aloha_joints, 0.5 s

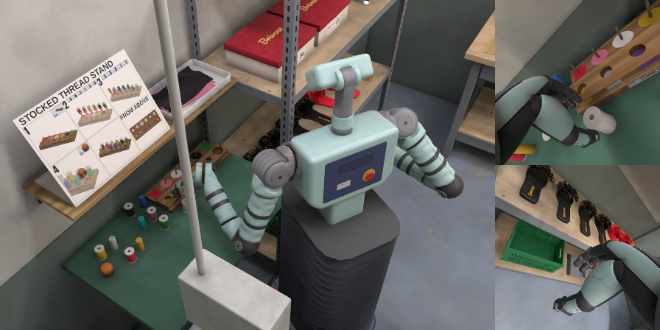R joints -38 30 -5 136 28 -62 34, 222 -300 9, 0 0 -100, 100 1 0, 55, tips 13 5 105, 18 73 105, 3 73 106. L joints -6 19 19 125 37 -108 68, 344 445 79, 0 -1 -100, -71 -70 1, 48, tips 13 -10 105, 18 -70 105, 3 -71 106. Torso joints 285. Base. Camera -938 770 1544, 64 -30 -71, -44 -90 -2
[-0.100, 0.328, 0.340, 2.185, 0.652, -1.882, 1.180, 0.59, 0.013, -0.010, 0.105, 0.018, -0.070, 0.105, 0.003, -0.071, 0.106, -0.663, 0.519, -0.094, 2.379, 0.492, -1.074, 0.597, 0.69, 0.013, 0.005, 0.105, 0.018, 0.073, 0.105, 0.003, 0.073, 0.106, 0.285, 0.000, 0.000, 0.000]

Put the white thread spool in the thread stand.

[-0.127, 0.328, 0.299, 2.127, 0.579, -1.765, 1.160, 0.62, 0.013, -0.008, 0.105, 0.018, -0.070, 0.105, 0.003, -0.071, 0.106, -0.663, 0.519, -0.094, 2.379, 0.492, -1.074, 0.597, 0.69, 0.013, 0.005, 0.105, 0.018, 0.074, 0.105, 0.003, 0.074, 0.106, 0.285, 0.000, 0.000, 0.000]
